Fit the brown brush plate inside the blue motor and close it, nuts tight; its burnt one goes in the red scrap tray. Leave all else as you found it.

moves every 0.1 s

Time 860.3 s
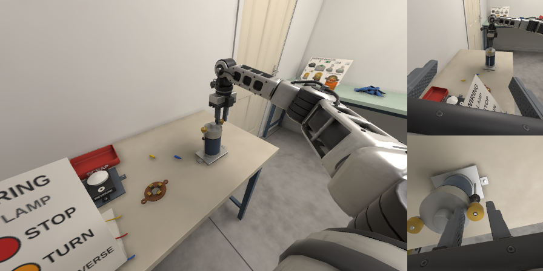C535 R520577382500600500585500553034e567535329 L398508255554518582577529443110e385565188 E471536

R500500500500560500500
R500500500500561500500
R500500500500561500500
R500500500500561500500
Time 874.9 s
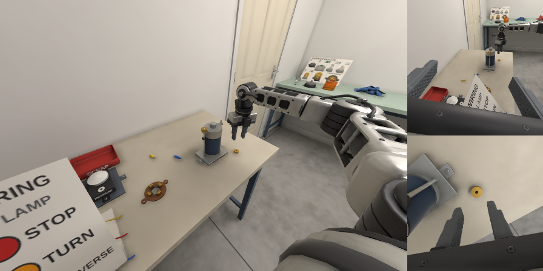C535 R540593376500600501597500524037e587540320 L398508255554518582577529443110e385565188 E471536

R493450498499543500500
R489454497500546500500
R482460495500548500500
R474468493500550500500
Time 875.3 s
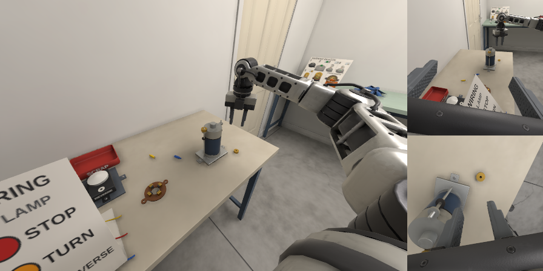C535 R534574375500600500590500457037e584535322 L398508255554518582577529443110e385565188 E471536

R466478491499551500500e480491509
R459488490499550500500e477493510
R454497488500548500500
R452503487500546500500
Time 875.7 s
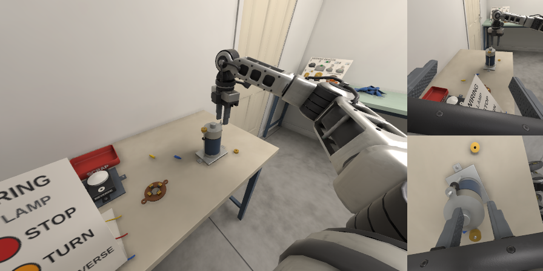C535 R517570370500600500540500408037e574532327 L398508255554518582577529443110e385565188 E471536

R451505487500545500500
R459508489500538500500
R473512493500526500500
R486515496500514501500
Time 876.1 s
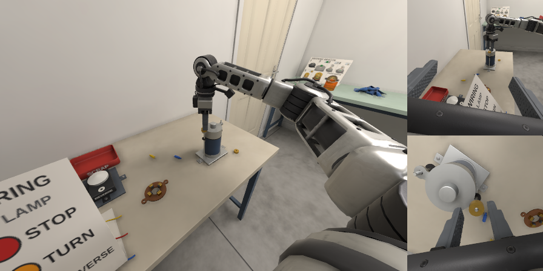C535 R502574366500600500493500400037e563534330 L398508255554518582577529443110e385565188 E471536

R495516499500506501500
R499512500
R500505500
hold
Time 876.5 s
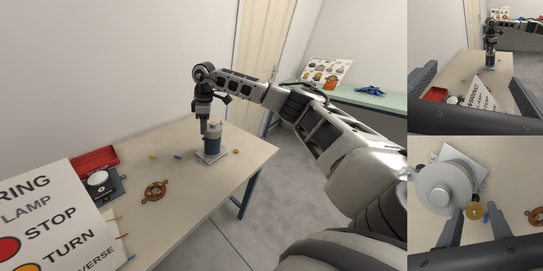C535 R501578366500600500490500401037e562536330 L398508255554518582577529443110e385565188 E471536

hold
hold
R500500500500500500463
hold
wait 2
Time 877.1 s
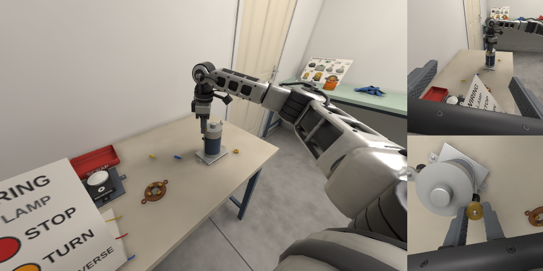C535 R501578366500600501490501401024e563536330 L398508255554518582577529443110e385565188 E471536

R500500499499486500500
R500500499499463500500
R500500499500447500500
R499500499500441500500
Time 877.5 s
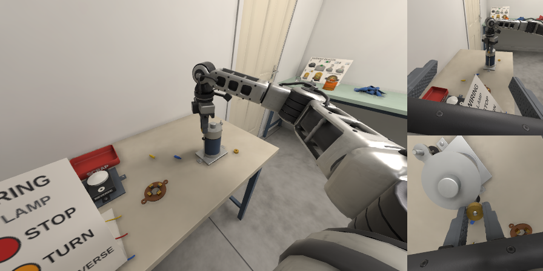C535 R501578366500600500534500406023e562536330 L398508255554518582577529443110e385565188 E471536

R499500499500439500500
R500500499500439500500
R500500499500440500500
R500500499500440500500
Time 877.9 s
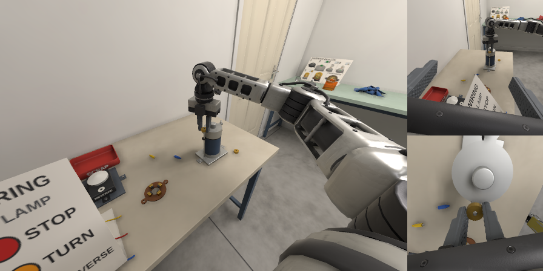C535 R501578366500600500594500467023e562536330 L398508255554518582577529443110e385565188 E471536

R500500499500440500500
R500500499500440500500
R500500499500440500500e501497500
R500500499500440500500
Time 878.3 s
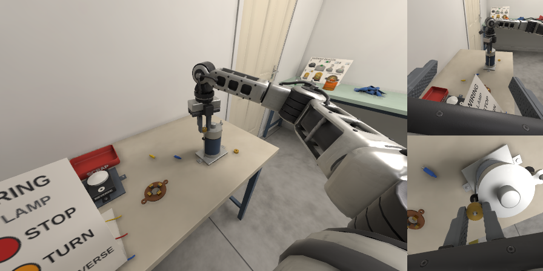C535 R501578366500600500585500552023e562535330 L398508255554518582577529443110e385565188 E471536

R500500500500441500500
R500500500500440500500
R500500500500440501500
R500500500500440501500
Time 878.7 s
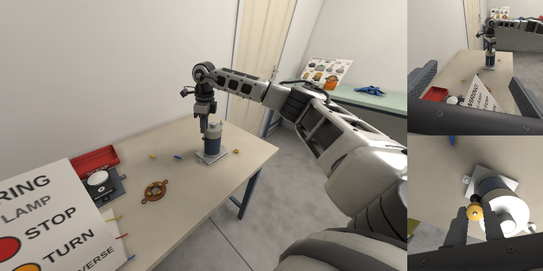C535 R501578366500600500514500599023e563535330 L398508255554518582577529443110e385565188 E471536

R500500500500440500500
R500500500500440500500
R500500500500441500500
R500500500500441500500
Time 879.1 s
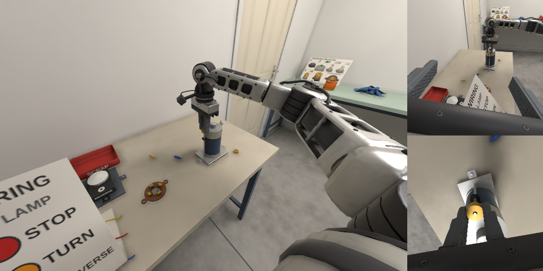C535 R501578366500600500433500574023e563535330 L398508255554518582577529443110e385565188 E471536

R500500500500440500500
R499500500500440500500
R499500500500440500500
R499500500500440500500e500497501
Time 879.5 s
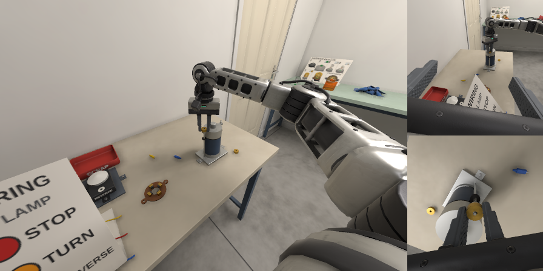C535 R501578366500600500400500495023e562534330 L398508255554518582577529443110e385565188 E471536

R499500500500440500500
R499500500500441500500
R499500500500454500500
R499500500500476500500
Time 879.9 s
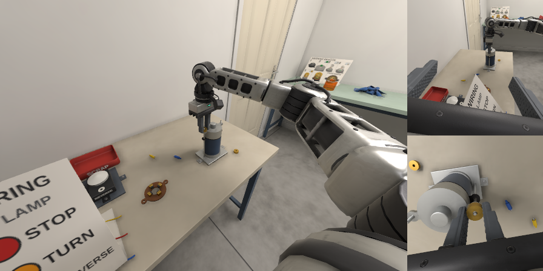C535 R501578366500600500434500425023e562534330 L398508255554518582577529443110e385565188 E471536

hold
hold
hold
R499500500500501500511
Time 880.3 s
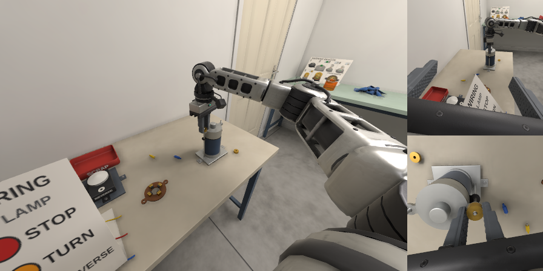C535 R501578366500600500439500421023e562534330 L398508255554518582577529443110e385565188 E471536

hold
hold
hold
R501500500500513500500
